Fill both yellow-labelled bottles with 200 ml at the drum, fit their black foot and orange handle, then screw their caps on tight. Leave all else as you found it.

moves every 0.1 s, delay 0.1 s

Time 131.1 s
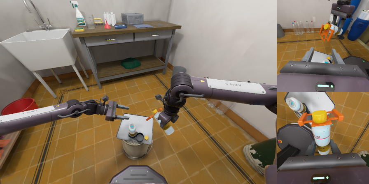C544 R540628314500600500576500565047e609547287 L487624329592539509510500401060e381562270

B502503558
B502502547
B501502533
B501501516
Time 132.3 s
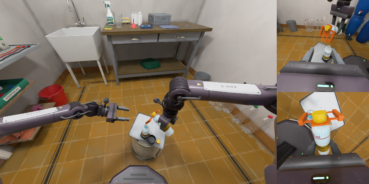C544 R540635314500600500565500576047e607547290 L487630329592539509510500401060e381563268

R500548499501468500500e493520507 L500544499
R500549499500466500500 L500546499
R501550498499465499500 L500547499
R501550498500466499500 L500547499
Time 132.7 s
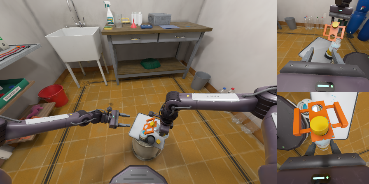C544 R539656314499600500520500598047e604555293 L487650329592538509510500400060e385571273

R501546498501469500500 L501545499
R501540499501473499500 L503540499
R508540495501482493500 L508529500500500501500
R512536494502491487500 L511518501
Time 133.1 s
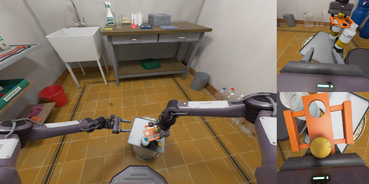C544 R537672315488599498478500597047e603563294 L488670329592538509510500400060e393583278

R511526498 L507508502
R499509499
hold
R502508496
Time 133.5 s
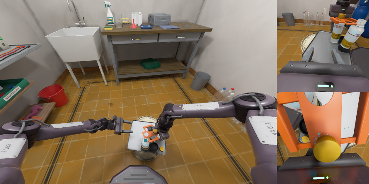C544 R539678315498600500473499596041e599565296 L490673330592539509510500400060e396586280

hold
R500500500500500500500 L500500500
hold
hold
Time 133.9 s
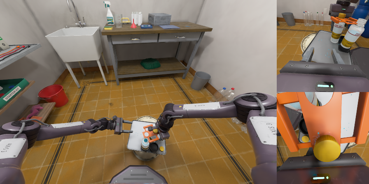C544 R539677315497600500473499596041e599565296 L490673329592539509510500400060e396586279

hold
hold
R502498499
R505494500
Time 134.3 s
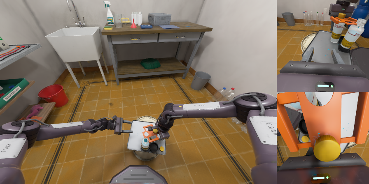C544 R539677315497600500473499596041e599565296 L490673329592539509510500400060e396586279

R512491504
R516490510500501501520
R509494520500504506500
R499498530499507512500
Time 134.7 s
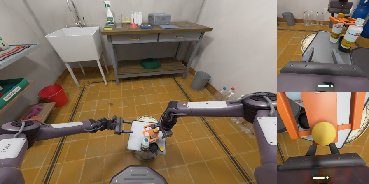C544 R544674318496600500474499597041e603563294 L490673329592539509510500400060e396586279

R490501535499508515500
R485503536499509516500
R482503537499510517500
R481503537499509517500
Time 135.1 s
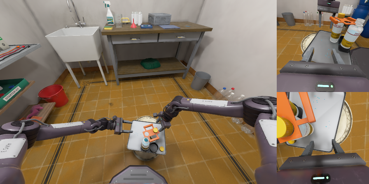C544 R539675334473596500488497599061e604565292 L490673329592539509510500400060e396586279

R480504535499509516500
R477505532499510516500
R471507525499510517500
R467510517500509516500
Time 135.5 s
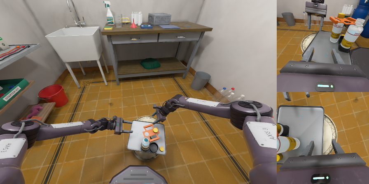C544 R529677349450587503503498600061e599573293 L490673329592539509510500400060e396586279

R473517509500507512500
R483522503500505509500
R492521500
R498514499
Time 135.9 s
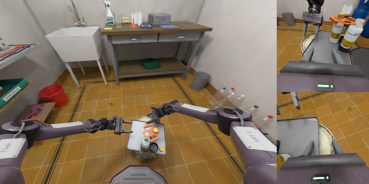C544 R519685352437577507512500599061e593584293 L490673329592539509510500400060e396586279

R500506499
hold
hold
hold
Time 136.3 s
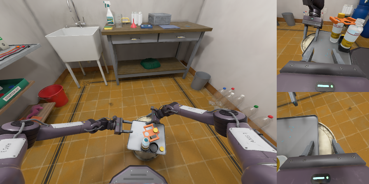C544 R519688353437577508512500599061e591586293 L490673329592539509510500400060e396586279

hold
hold
hold
R501500499
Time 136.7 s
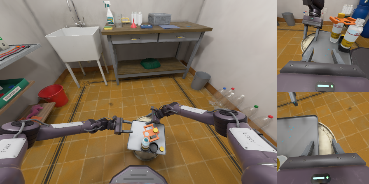C544 R519688353437577508512500599061e591586293 L490673329592539509510500400060e396586279

hold
hold
R501499502
R501499505
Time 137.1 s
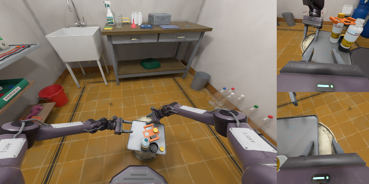C544 R519688353437577508512500599061e591586293 L490673329592539509510500400060e396586279

R501498506
R500498505
R501499505
R502499504500501500500
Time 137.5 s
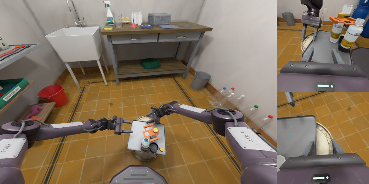C544 R520688355437577508512500599061e590586294 L490673329592539509510500400060e396586279

R503499504500502500500
R505499506500502500500
R507499510501503500500
R507499511501504500500
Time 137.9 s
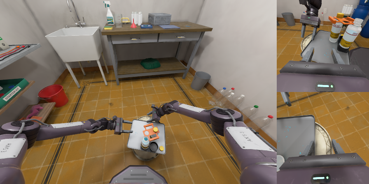C544 R521688358437577509515500599061e589586294 L490673329592539509510500400060e396586279

R509499513500504500500
R509499514500504500500
R510499514500505500500
R510499514500505500500
